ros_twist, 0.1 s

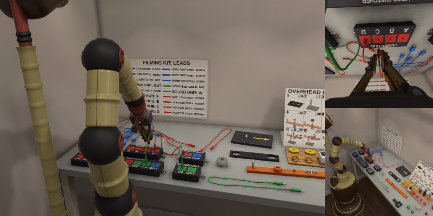R 530 140 912, 50 7 -86, -13 99 1, 11. Base. Camera -564 -446 1489, 86 40 -33, 41 -91 -4

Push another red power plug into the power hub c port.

twist: {linear: {x: -0.017, y: -0.006, z: 0.005}, angular: {x: 0.00, y: 0.00, z: 0.00}}
gripper: {position: 0.007}
cmd_vel: {linear: {x: 0.000, y: 0.000}, angular: {z: 0.00}}
